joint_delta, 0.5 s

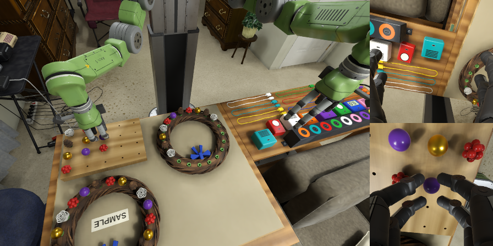R joints 34 -8 47 65 133 131 -91, 431 -429 83, 0 0 -100, -99 -16 0, 15, tips 19 -16 147, 18 16 147, -18 15 147, -18 -15 146. L joints 3 32 51 26 125 141 -136, 644 227 257, 0 1 -100, 19 -98 -1, 126, tips 18 74 147, 18 -74 147, -18 -74 147, -18 74 147. Torso joints 803. Base. Camera 833 -258 627, -54 22 -81, 30 95 6

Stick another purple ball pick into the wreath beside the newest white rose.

R500513459497533448534489t500506500i500495500m500495500r500505500 L500499501500500500500500 B500500500
